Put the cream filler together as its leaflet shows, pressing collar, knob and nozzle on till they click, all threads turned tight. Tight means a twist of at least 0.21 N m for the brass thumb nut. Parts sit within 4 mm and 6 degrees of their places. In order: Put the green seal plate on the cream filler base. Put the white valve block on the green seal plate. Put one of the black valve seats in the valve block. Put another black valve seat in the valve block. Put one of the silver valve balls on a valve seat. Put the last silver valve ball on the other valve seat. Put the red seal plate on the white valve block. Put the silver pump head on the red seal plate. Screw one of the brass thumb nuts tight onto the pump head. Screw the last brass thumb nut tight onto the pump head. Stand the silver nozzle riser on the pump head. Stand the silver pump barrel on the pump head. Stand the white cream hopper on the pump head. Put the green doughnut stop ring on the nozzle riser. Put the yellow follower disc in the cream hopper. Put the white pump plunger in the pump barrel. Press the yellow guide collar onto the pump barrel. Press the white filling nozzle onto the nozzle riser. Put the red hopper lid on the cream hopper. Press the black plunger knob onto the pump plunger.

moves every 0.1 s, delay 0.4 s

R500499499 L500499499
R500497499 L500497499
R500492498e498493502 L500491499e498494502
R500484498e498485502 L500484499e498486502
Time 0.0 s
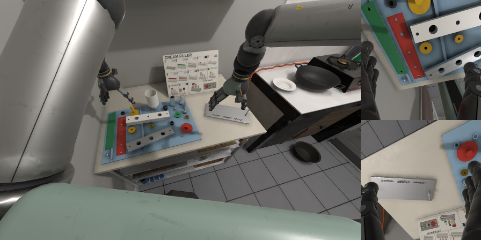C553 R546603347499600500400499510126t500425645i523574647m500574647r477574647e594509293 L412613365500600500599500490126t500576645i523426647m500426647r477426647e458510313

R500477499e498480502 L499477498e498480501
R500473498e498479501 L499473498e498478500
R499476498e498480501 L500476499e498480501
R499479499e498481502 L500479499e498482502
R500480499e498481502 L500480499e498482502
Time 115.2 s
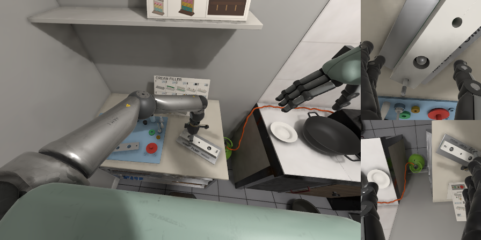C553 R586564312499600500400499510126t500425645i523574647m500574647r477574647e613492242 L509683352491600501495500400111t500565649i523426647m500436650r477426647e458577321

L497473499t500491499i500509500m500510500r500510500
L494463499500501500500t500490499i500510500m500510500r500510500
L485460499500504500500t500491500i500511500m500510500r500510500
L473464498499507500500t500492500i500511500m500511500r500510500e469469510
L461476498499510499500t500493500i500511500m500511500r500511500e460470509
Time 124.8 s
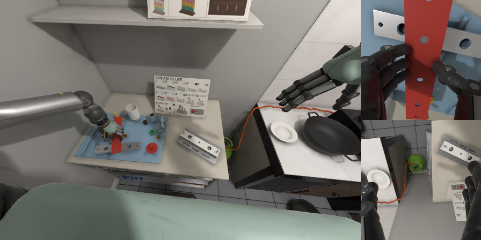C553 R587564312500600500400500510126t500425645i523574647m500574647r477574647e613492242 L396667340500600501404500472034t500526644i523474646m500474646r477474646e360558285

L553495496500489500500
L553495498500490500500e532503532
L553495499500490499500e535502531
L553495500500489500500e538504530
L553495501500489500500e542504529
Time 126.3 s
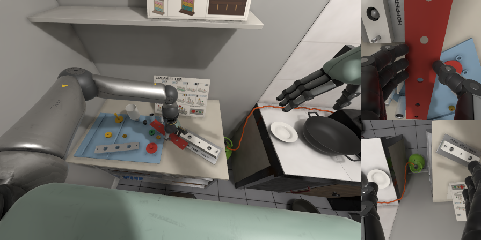C553 R586564312499600500400499510126t500425645i523574647m500574647r477574647e613492241 L484660340500600501438501421034t500526644i523474646m500474646r477474646e415560326

L500514499
L498506499501500500500
hold
hold
hold
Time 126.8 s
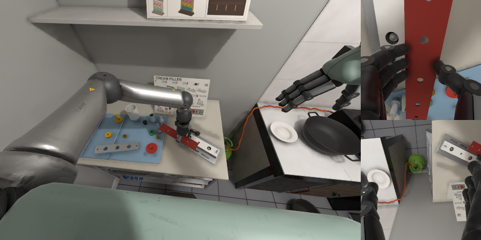C553 R586564312499600500400499510126t500425645i523574647m500574647r477574647e613492241 L497669341500600501446501416034t500526644i523474646m500474646r477474646e431564327

hold
L498499499
L497499499
L497500499
hold
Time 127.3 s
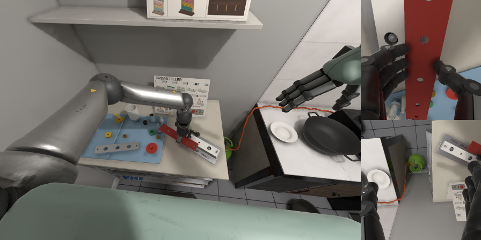C553 R586564312499600500400499510126t500425645i523574647m500574647r477574647e613492241 L497670341500600502446501416034t500526644i523474646m500474646r477474646e432565327

hold
hold
B500497500
B500488500
B499475499
B499462499
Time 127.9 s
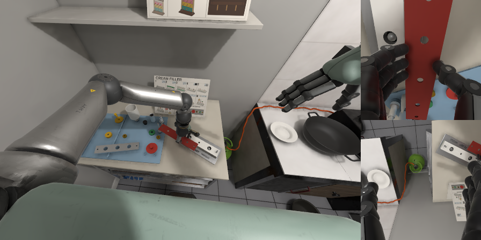C553 R586564312499600500400499510126t500425645i523574647m500574647r477574647e613492241 L496670341500600502446501416034t500526644i523474646m500474646r477474646e432565327

B499453499
L505498498 B499449498
B499452498
B499458498
B499469499
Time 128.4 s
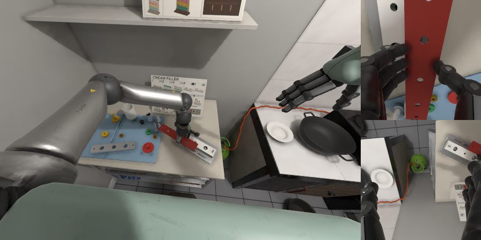C553 R587563312500600500400500510126t500425645i523574647m500574647r477574647e616492241 L498671341501600501446502416034t500526644i523474646m500474646r477474646e434566327

B499483500
hold
hold
hold
hold
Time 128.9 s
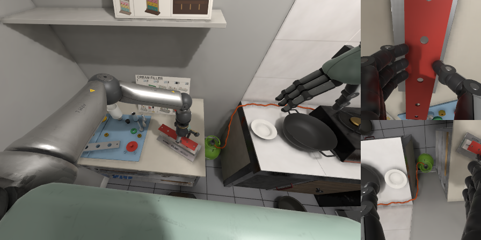C553 R585564312499600501400499510126t500425645i523574647m500574647r477574647e610492242 L495670341499600502446501416034t500526644i523474646m500474646r477474646e428565327

hold
hold
hold
hold
hold
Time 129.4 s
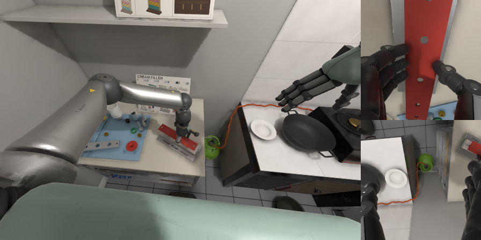C553 R587564312500600500400500510126t500425645i523574647m500574647r477574647e614492241 L497670341500600502446501416034t500526644i523474646m500474646r477474646e433565327

hold
L499502500
L500505500
L500504499
hold
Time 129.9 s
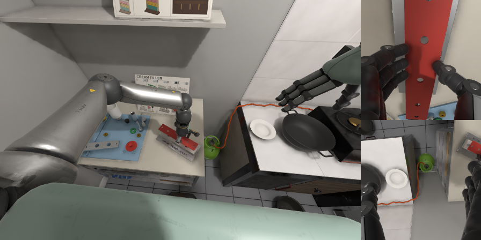C553 R586564312499600500400499510126t500425645i523574647m500574647r477574647e613492242 L496670341500600502446501416034t500526644i523474646m500474646r477474646e431565327

hold
hold
L499500500
L500503499500499500500
L500504498
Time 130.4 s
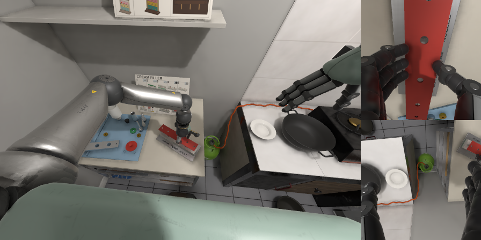C553 R586564312499600500400499510126t500425645i523574647m500574647r477574647e613492241 L496672341500600502446501416034t500526644i523474646m500474646r477474646e432566327

L500504499
L500504499
L499503498
L499503498
L499503499
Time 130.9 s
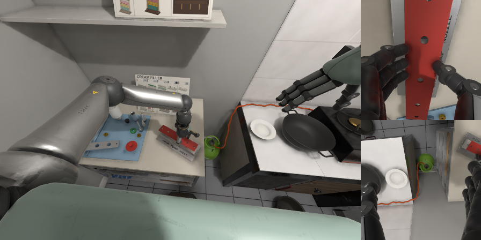C553 R586564312499600500400499510126t500425645i523574647m500574647r477574647e613492241 L496673341500600501446501416034t500526644i523474646m500474646r477474646e432567327

L499503499
L499503499
L499502499
hold
hold
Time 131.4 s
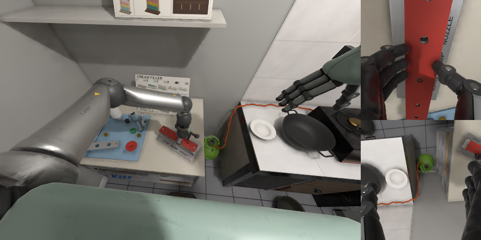C553 R586564312499600500400499510126t500425645i523574647m500574647r477574647e613492241 L497676341500600501446501416034t500526644i523474646m500474646r477474646e433569327

L498503501
L498506502
L499505498
L499502495
L497502496
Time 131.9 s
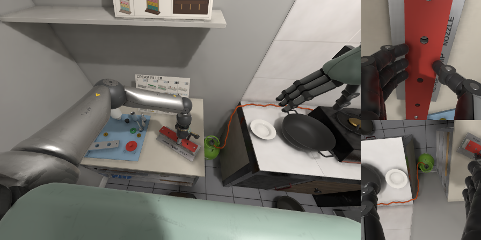C553 R586564312499600500400499510126t500425645i523574647m500574647r477574647e613492241 L497677341500600501446501416034t500526644i523474646m500474646r477474647e433570326

L496501500
L499501500
L502501500
L501501500
L498502499
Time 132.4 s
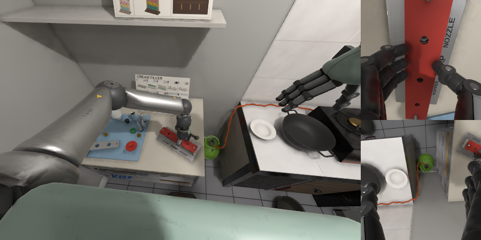C553 R586564312499600500400499510126t500425645i523574647m500574647r477574647e613492241 L496679341500600502446501416034t500526644i523474646m500474647r477474647e433571326

hold
L498500499
hold
hold
hold
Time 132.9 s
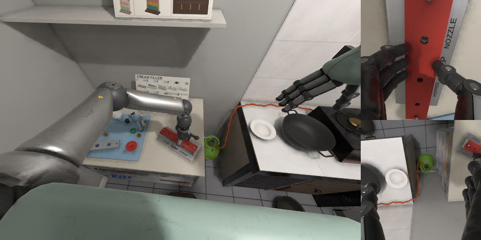C553 R586564312499600500400499510126t500425645i523574647m500574647r477574647e613492242 L497680341500600501446501416034t500526644i523474646m500474647r477474647e434572326

hold
L499503499
L499507499
L499506499
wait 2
Lt500488496m500507498r500507498
Lt500494498i500501499m500502499r500502499
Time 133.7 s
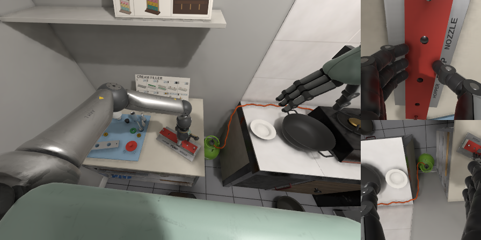C553 R586564312499600500400499510126t500425645i523574647m500574647r477574647e613492241 L497682341500600501446501416034t500526644i523474646m500474647r477474647e434573326

Lt500506500i500493500m500493500r500493500
Lt500514500i500487500m500487500r500487500
Lt500516500i500487500m500487500r500487500
Lt500511500i500492500r500492500
hold
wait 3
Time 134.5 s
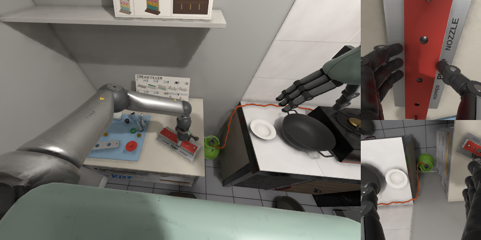C553 R586564312499600500400499510126t500425645i523574647m500574647r477574647e613492241 L497683341500600501446501416054t500535644i523464646m500464647r477464647e434574326

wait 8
L498498499
L496491499
L492485499t500502500i500498500m500499500r500498500
L480487499500498500500t500503500i500497500m500497500r500497500e482489502
L467492498500495500500e471491500
L456496498500494500500e461494497
L450498498500493500500e457496494
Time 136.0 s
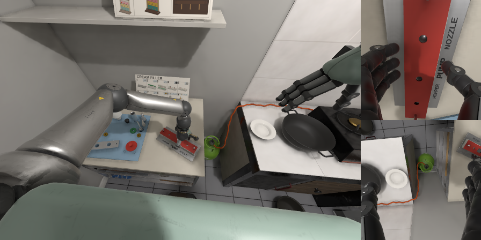C553 R586564312499600500400499510126t500425645i523574647m500574647r477574647e613492241 L496681341500600501446501416063t500541644i523461646m500460646r477461647e433573326

L447500498499493500500e455495491
L448499498499493500500
L448499498500493500500
L447499498500493500500
L448499498500493500500
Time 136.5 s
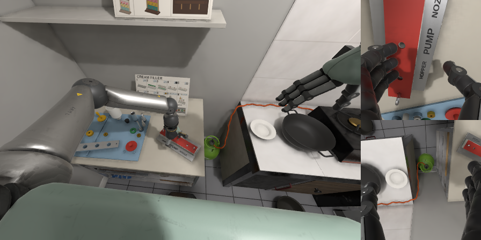C553 R586564312499600500400499510126t500425645i523574647m500574647r477574647e613492241 L478677340500600502454501411068t500543644i523458646m500458646r477458647e415568325

L449500498500493500500e463493480
L447500498500492500500e464491478
L448499498500493500500
L448499497499493500500
L449499498499493500500
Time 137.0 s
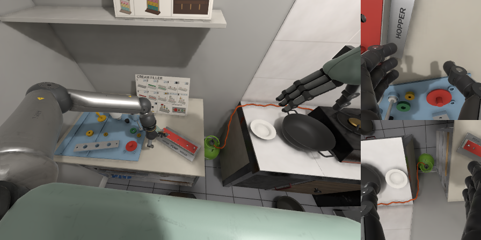C553 R587564312499600500400499510126t500425645i523574647m500574647r477574647e613492241 L450677340500600501466501406068t500543644i523458646m500458646r477458647e391566316

L448499499500492500500
L448499498500492500500e477494475
L448499498500493500500e480494476
L449499498500493500500e483495478
L449499499500493500500
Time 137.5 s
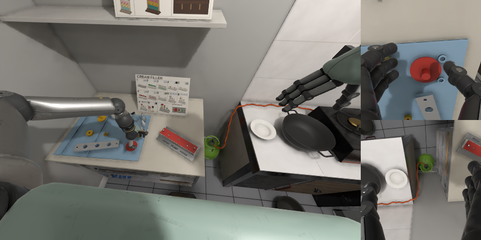C553 R587564312499600500400499510126t500425645i523574647m500574647r477574647e613492242 L424677339500600501478501402068t500543644i523458646m500458646r477458647e372563301

L449499499500493500500
L448499497500493501500
L448499497500493501500
L450499498500493500500
L451499499500493500500
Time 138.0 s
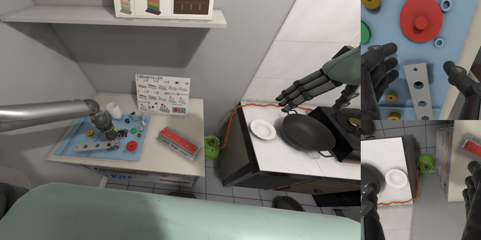C553 R587564312499600500400499510126t500425645i523574647m500574647r477574647e614492242 L392677339500600500493500400068t500543644i523458646m500458646r477458647e361560287

L456499499500493500500e498499495
L463501499500494500500e501498500
L478506499
L490511498500499501500
L497508499
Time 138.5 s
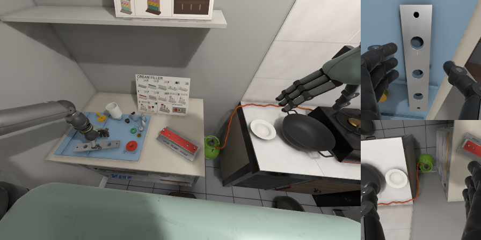C553 R587564312500600500400499510126t500425645i523574647m500574647r477574647e614492242 L364677338500600500507500400068t500543644i523458646m500458646r477458647e357560279

hold
hold
hold
hold
hold
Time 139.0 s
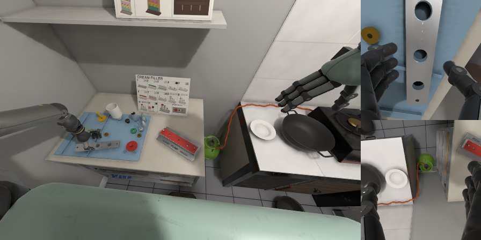C553 R587565312500600500400500510126t500425645i523574647m500574647r477574647e614492242 L352682338500600500513500401068t500543644i523458646m500458646r477458647e357561280

L502499499
L503498499
L503498499
hold
hold
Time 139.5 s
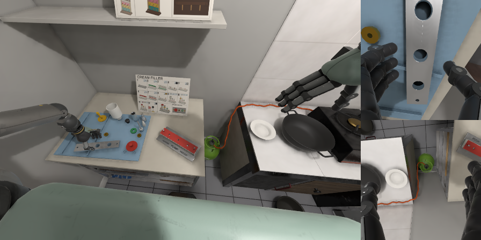C553 R587564312500600500400500510126t500425645i523574647m500574647r477574647e614492242 L352681338500600500513500401068t500543644i523458646m500458646r477458647e357561280

Re496504501 L500505500501499500500e500508501
L500512501
L500517500500499500500
L501518501t500498500i500502500m500502500r500502500
L502516500t500494500i500505500m500505500r500505500
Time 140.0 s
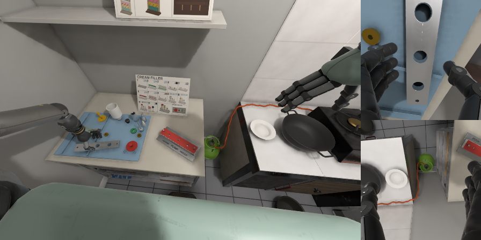C553 R587564312500600500400500510126t500425645i523574647m500574647r477574647e614492242 L353681338500600500513500401068t500543644i523458646m500458646r477458647e357561280

L501512499t500491500i500509500m500509500r500509500
L501506499t500489500i500511500m500511500r500511500
Lt500500501i500499500m500500501r500499500
Lt500494500i500500499m500500499r500500499
Lt500484497i500505499m500505499r500505499
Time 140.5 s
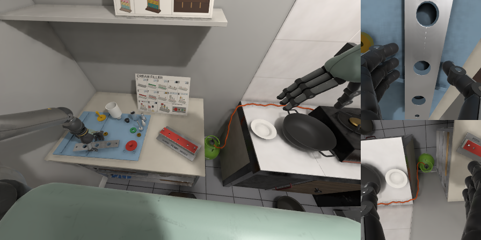C553 R587562312500600500400500510126t500425645i523574647m500574647r477574647e613491242 L353689338500600500514500401062t500540644i523461646m500461646r477461647e359565283

Lt500473492i500513498m500512498r500513498
Lt500474492m500512498
Lt500471490i500517497m500517497r500517497
hold
Lm500516497
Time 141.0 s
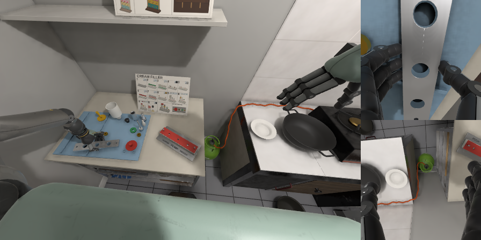C553 R587562312500600500400499510126t500425645i523574647m500574647r477574647e613492242 L353690338500600500514500401050t500534645i523466646m500466646r477466646e360566284

hold
L501497499
L502490499
L505481499
L517475500500502500500
L532475500500505499500
L544480501500506500500
L550488501500507500500e505495512
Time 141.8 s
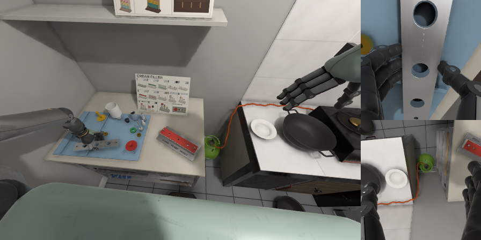C553 R587562312500600500400500510126t500425645i523574647m500574647r477574647e613491242 L353689338500600500514500401048t500533644i523467646m500467646r477467647e360565283

L553492502499508499500
L555493502499508499500
L554493501500508500500
L555493501500508499500
L555492501499508499500
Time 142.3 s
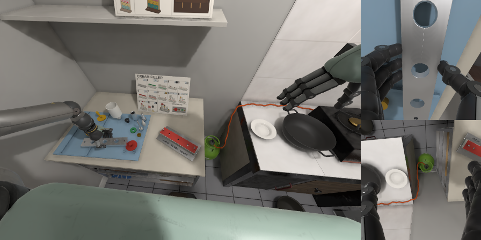C553 R587563312500600500400500510126t500425645i523574647m500574647r477574647e613492242 L374680339501600500504500400048t500533644i523467646m500467646r477467647e358561282

L554492501500508500500e519500526
L554492501500508500500e522499528
L555492502500508499500e526502529
L554492502500508499500e528503528
L554493501500509499500e530502528
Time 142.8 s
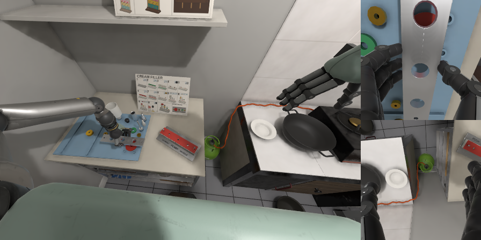C553 R587563312500600500400500510126t500425645i523574647m500574647r477574647e613492242 L404677341502600499489499401048t500533644i523467646m500467646r477467647e365562292

L554493501500508499500e533502528
L554492502499508500500e536502527
L554492502500508500500e539502526
L554493501500508499500e541502524
L553492502500508499500e543501522
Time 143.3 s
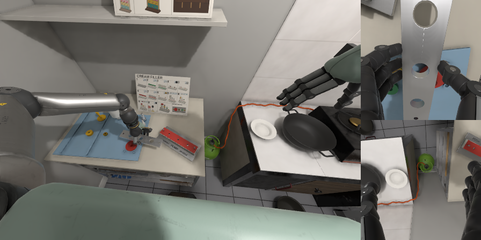C553 R587563312500600500400500510126t500425645i523574647m500574647r477574647e613491241 L433674342503600498473499404048t500533644i523467646m500467646r477467647e378562306

L552492502500508500500e544502519
L554492502500508499500e549502518
L552493501500508499500e547501514
L548493502500507499500e543502510
L538496500500506500500e538502507
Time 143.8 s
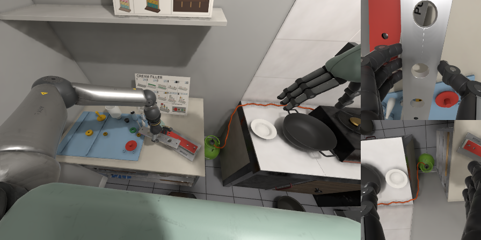C553 R587562312500600500400499510126t500425645i523574647m500574647r477574647e613491241 L463671344503600497459499409048t500533644i523467646m500467646r477467647e398563319

L523503500500504500500e528504504
L510509500e515507501
L502507499e507506500
Le503502500
hold
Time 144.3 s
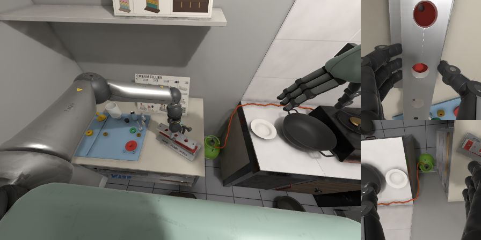C553 R586563312499600500400499510126t500425645i523574647m500574647r477574647e612491241 L488669345503600496447498415048t500533644i523467646m500467646r477467647e422564326

hold
hold
hold
L498497499
L497498499
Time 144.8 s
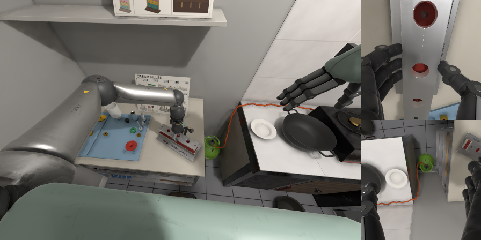C553 R586563312499600500400499510126t500425645i523574647m500574647r477574647e613492241 L490672345503600496447498416048t500533644i523467646m500467646r477467647e426566326

hold
hold
L499497499
Lt500472491r500517496
L499498499501501500500
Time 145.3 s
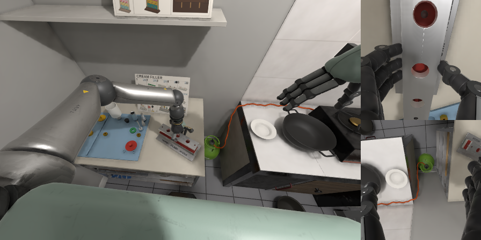C553 R586563312499600500400499510126t500425645i523574647m500574647r477574647e613492241 L490672345504600496447498415048t500533644i523467646m500467646r477467647e425566326

L499500498
L499501498502500500500
L499501497502500500500
L499500498502501500500
L499500498
L499501499
L499501499
